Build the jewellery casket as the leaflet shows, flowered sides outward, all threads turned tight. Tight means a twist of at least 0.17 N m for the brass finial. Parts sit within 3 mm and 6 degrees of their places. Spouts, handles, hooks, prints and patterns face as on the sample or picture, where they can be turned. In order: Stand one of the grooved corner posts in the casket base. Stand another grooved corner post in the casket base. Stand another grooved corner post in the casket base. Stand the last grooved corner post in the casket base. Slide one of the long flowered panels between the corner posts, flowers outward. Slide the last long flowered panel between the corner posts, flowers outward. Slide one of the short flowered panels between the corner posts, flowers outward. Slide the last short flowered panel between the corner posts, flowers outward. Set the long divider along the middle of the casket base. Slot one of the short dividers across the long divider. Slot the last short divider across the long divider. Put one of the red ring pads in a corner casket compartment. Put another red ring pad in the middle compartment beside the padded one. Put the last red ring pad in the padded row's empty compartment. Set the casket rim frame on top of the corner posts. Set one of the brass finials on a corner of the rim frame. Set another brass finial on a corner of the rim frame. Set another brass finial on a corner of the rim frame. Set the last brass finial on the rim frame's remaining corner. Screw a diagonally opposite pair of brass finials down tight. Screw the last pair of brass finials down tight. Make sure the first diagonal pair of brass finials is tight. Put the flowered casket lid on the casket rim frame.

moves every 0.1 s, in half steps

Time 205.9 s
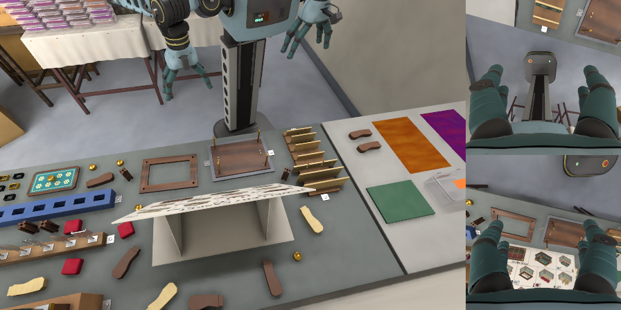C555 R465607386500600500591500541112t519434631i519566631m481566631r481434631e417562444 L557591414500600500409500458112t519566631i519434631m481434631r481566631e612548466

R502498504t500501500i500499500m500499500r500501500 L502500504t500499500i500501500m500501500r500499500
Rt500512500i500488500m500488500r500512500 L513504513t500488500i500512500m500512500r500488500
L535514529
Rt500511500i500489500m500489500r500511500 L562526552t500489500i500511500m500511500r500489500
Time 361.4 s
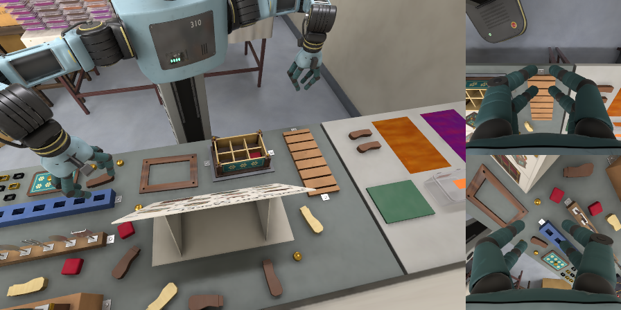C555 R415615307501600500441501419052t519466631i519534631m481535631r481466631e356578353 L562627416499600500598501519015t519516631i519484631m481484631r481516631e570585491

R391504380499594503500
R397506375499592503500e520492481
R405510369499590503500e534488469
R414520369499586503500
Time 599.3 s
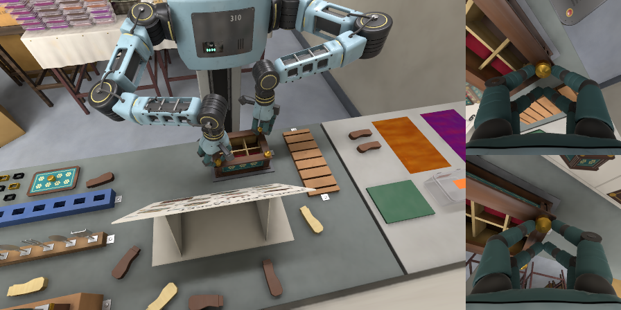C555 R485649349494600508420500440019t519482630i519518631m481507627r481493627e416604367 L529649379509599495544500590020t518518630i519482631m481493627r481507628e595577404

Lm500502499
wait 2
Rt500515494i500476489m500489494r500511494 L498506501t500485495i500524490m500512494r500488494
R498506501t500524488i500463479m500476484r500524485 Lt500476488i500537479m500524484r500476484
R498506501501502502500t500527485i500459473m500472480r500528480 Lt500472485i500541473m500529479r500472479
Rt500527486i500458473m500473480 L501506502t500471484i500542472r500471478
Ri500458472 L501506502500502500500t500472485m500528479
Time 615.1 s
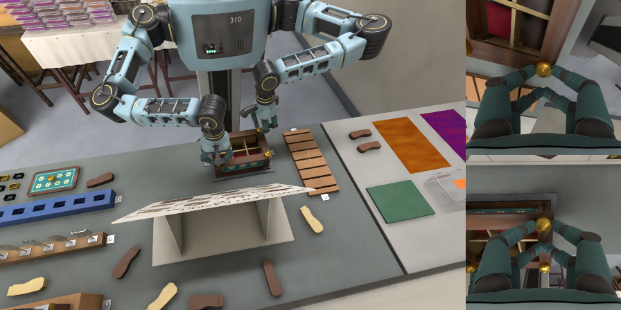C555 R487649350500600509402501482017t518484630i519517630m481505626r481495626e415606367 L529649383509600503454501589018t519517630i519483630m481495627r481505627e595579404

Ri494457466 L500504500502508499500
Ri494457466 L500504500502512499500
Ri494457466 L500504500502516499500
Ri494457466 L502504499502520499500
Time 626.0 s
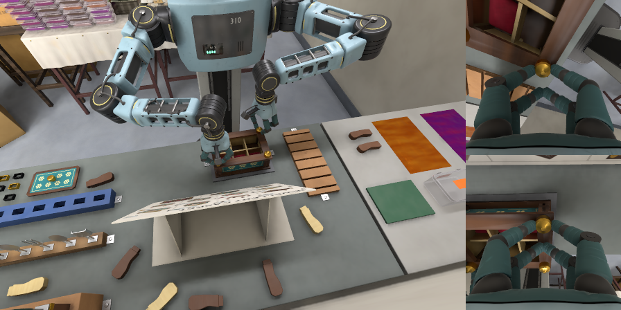C555 R487649350500600509402501482017t518484630i519517630m481505626r481495626e415607367 L528649384508600505443501582017t520516630i519482630m481495626r481505626e595579404

Ri493457464
Ri493457464
Ri493457464 L500504500500504500500
Ri493457464
Ri493457464
R499504503i493457464
R499500503i493457464 L500502500
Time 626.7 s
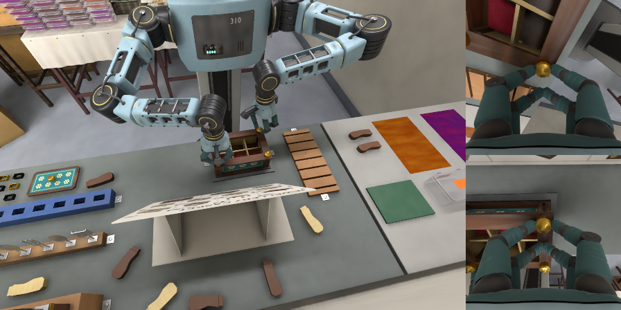C555 R487649350500600509402501482017t518484630i519517630m481505626r481495626e415607367 L529649384508600505446501584017t520516630i519483630m481495626r481505626e595579404

R499498503502504504500i493457464 L500500500500506500500
R500496504502510504500i493457464 L502498499500510500500
R502496504501514502500i493457464 L502498499500516500500
R502496504501518502500i493457464 L502498499500518500500
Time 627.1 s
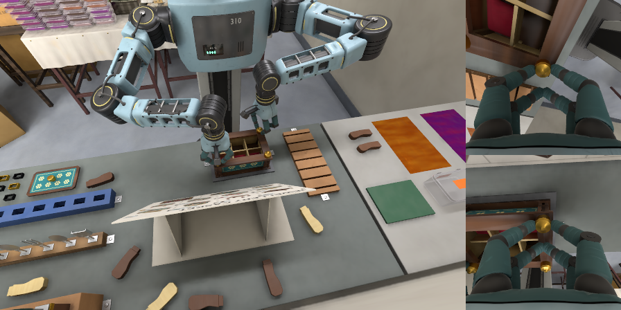C555 R487649350500600510401501487017t518483630i519517630m481505626r481495626e416607367 L529649383509600504450501587017t520516630i519482630m481495626r481505626e595579404

R502498504501520502500i493457465 L500498500500520500500i501541472m500526481
R502498504i493457465 L500498500500516500500i501541472
Rt502525489i493458465 Li501541472
R501498502498504501500i493458466 Lt498472486i502542472
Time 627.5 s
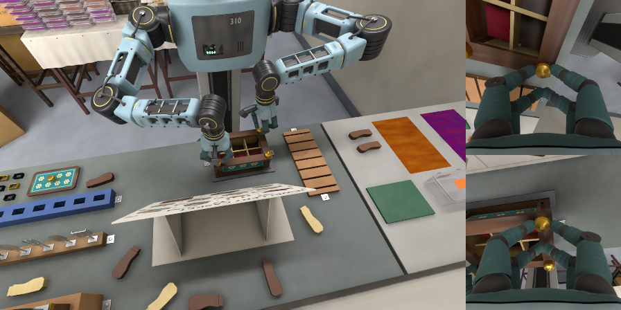C555 R488649350500599511400501494017t519482631i519516629m481505626r481495626e416607367 L529649383509600504457500590017t520516630i519482630m481495626r481505626e595579404

Ri493458466 Li502541472
Rt501527488i493459467 Li502542472
Rt500529487i493462470 Li502542472
Rt500515495i498479489m500485492r500515492 L502502504502500499500t499486494i501524489m500514492r500486492
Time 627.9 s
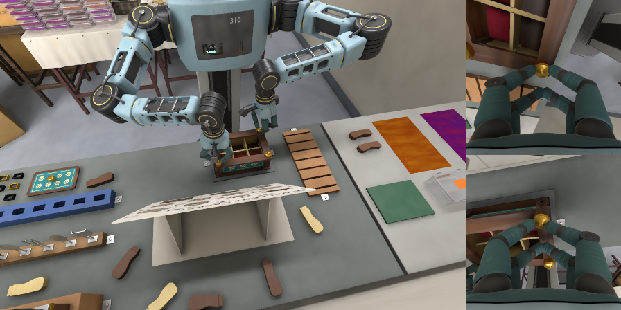C555 R488648351500600509400501494012t520482631i519510626m481505626r481495626e416607367 L528648383509600503457501590015t519514629i519482630m481495626r481505626e595578404

R503504496501496502500t500499500i500503501m500499500r500499500 L503502501502496499500t501502500i500499500m500499500r500499500
R503504496501494502500t500497500i500504502m500502500r500498500 L503502501502494499500t501503500i500498500m500498500r500502500
R503504496t500496500i500506502m500504500r500496500 Lt500505500i500496500m500497500r500503500
Rt500495500i500509503m500510501r500492501 Lt500506500i500495500m500493501r500509501
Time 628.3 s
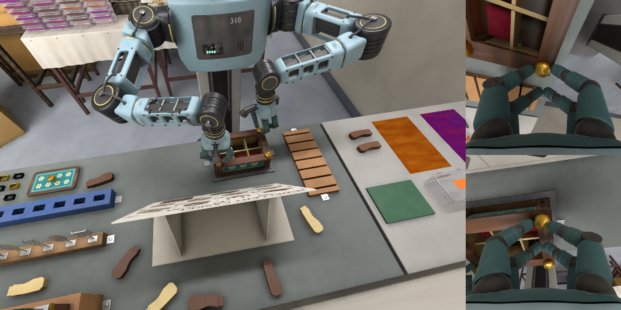C555 R488648350499600510400500492020t520478631i519514627m481508627r481491627e417607367 L529648383509600504455500589024t520519630i519479630m481491627r481508627e595579404

Rt499497500i500512504m500512503r500489503 Lt499507501i500494500m500489503r500512503
Ri500513503m500512503r500489503 Lt499504501i500498500m500489503r500512503
Rt499501500i500508503m500509503r500491503 Li500501501m500491503r500509503
R499486503497500499500i500500501 L500486504498500501500m500494502r500506502
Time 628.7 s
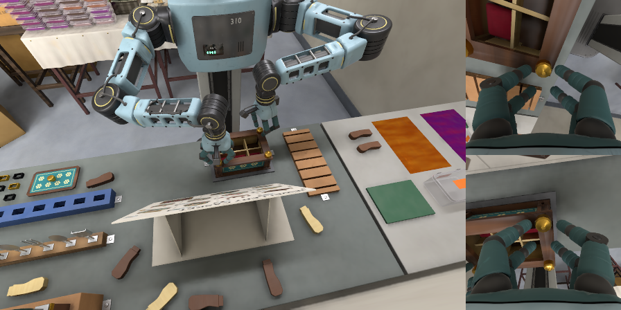C555 R488648350499600510400500492034t519476631i519527631m481521630r481480630e417607367 L529648383509599504455500589032t519524631i519476631m481480630r481520630e595579404

R499466503m500504501r500496501 L500466504497500504500i500501500r500504501
R499450503490500498500 L501450502496500509500m500497501
R500448504484500499500 L501448502494500514500
R500458504481500498500 L502458504492500515500
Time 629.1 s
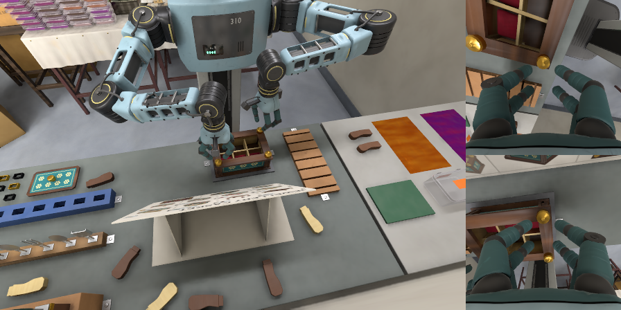C555 R488641350500600503400500492031t519477631i519524631m481523631r481477631e416604366 L529641383503600501455500589031t519524631i519477631m481477631r481523631e598576407

hold
hold
R498498501
hold
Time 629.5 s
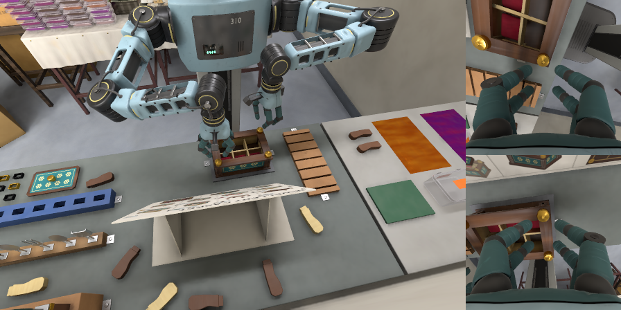C555 R488639350500600500400500492031t519477631i519524631m481523631r481477631e416603366 L529639383500600500455501589031t519524631i519477631m481477631r481523631e600576410

hold
R497492508500482500500 L502490481502494499500
R494486514499462503500e491472496 L508484458503488496500e487486487
R491486522497434504500e488462495 L513484424505478493500
